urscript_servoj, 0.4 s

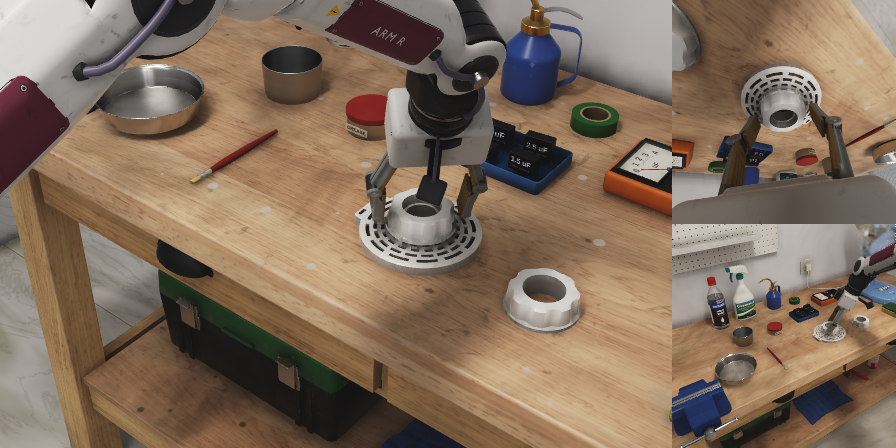R joints 10 55 68 27 46 -70, 738 -32 48, 29 28 -91, -69 73 0, 85. Camera -15 -525 685, 62 51 -60, 63 -78 0
servoj([0.1699, 0.9538, 1.1933, 0.4714, 0.7949, -1.2277])
rq_move(104)

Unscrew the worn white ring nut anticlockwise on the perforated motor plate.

servoj([0.0921, 0.8635, 1.3843, 0.2648, 0.5138, -0.5253])
